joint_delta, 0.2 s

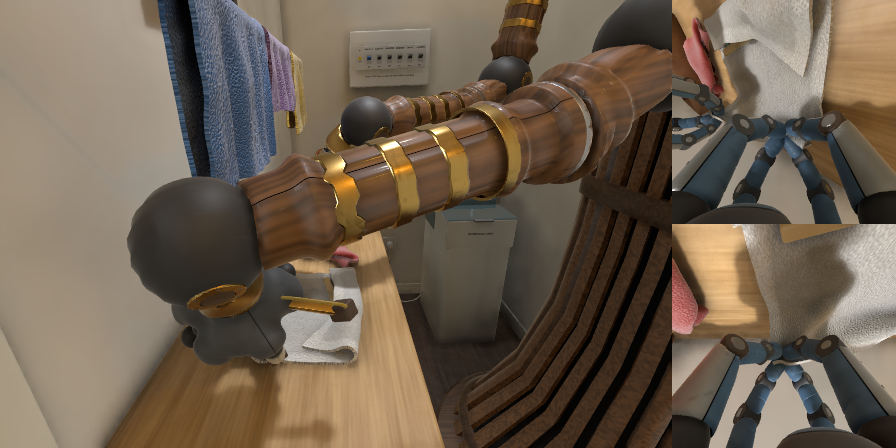R joints -26 8 -13 80 -27 -58 2, 680 72 939, 65 0 -76, 53 71 46, 9, tips 0 -16 176, 13 -3 174, -1 13 174, -12 1 174. L joints 19 18 2 62 42 -88 -74, 665 248 912, 14 -67 -73, -60 52 -60, 7, tips 0 15 175, 9 1 173, 0 -11 173, -13 -2 175. Torso joints 667. Base. Camera 534 632 1202, 3 -93 -36, -100 -2 -3

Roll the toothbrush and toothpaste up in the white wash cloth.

R497483498543515460484491t500506497i494503497m501492495r506499496 L502455502582503495498493t500494497i494499497m500507496r509503495 B500500500
